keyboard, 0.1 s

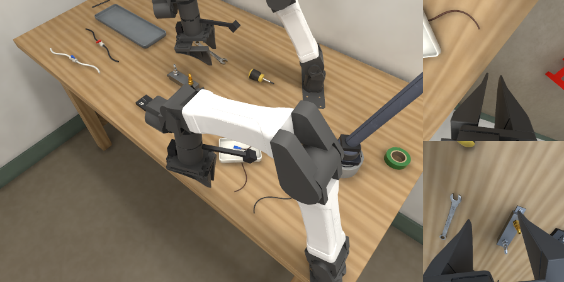R -34 655 823, 9 100 2, -17 4 -99, 75. L -40 677 375, -4 100 -5, -31 -5 -95, 18. Camera 773, -4 81 59, 100 5 0

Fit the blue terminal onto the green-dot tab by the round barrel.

L> d9 f4 w17
